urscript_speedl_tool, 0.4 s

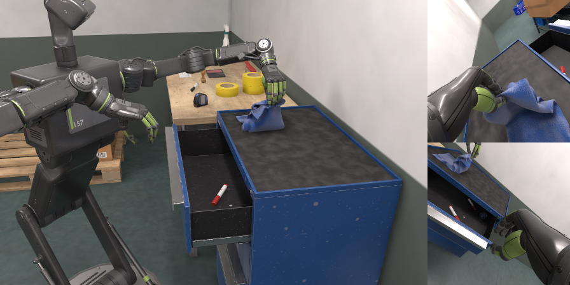R -202 441 959, 22 97 6, 95 -23 20, 25, tips 15 27 124, 21 67 125, 4 67 125, -12 67 121, -28 70 109. L 212 470 1357, 4 98 -21, -17 21 96, 2, tips 15 -36 125, 20 -54 127, 6 -53 127, -12 -47 121, -28 -48 109. Camera 1560, 0 43 90, 100 0 0

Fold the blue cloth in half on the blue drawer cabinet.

speedl(in_tool([0.000, 0.000, 0.000, 0.00, 0.00, 0.00]), a=5) # right
rq_move(189) # right
set_thumb([0.000, 0.000, 0.000]) # right
set_index([0.000, 0.000, 0.000]) # right
set_middle([0.000, 0.000, 0.000]) # right
set_ring([0.000, 0.000, 0.000]) # right
set_little([0.000, 0.000, 0.000]) # right
speedl(in_tool([0.001, -0.075, 0.036, -0.64, 0.00, 0.00]), a=5) # left
rq_move(255) # left
set_thumb([0.000, 0.000, 0.000]) # left
set_index([0.000, 0.000, 0.000]) # left
set_middle([0.000, 0.000, 0.000]) # left
set_ring([0.000, 0.000, 0.000]) # left
set_little([0.000, 0.000, 0.000]) # left
